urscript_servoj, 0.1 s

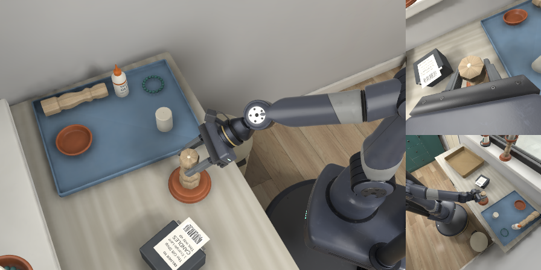R joints -13 10 101 55 28 113, 530 194 129, 63 53 -56, 64 -77 -1, 50. Torso joints 281. Base. Camera 336 654 1080, 17 -49 -85, -94 -35 2
servoj([-0.2241, 0.1719, 1.7570, 0.9596, 0.4807, 1.9707])
rq_move(139)
set_torso([0.281])
set_base([0.000, 0.000, 0.0000])

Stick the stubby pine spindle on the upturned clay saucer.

servoj([-0.2241, 0.1713, 1.7612, 0.9636, 0.4788, 1.9658])
rq_move(93)
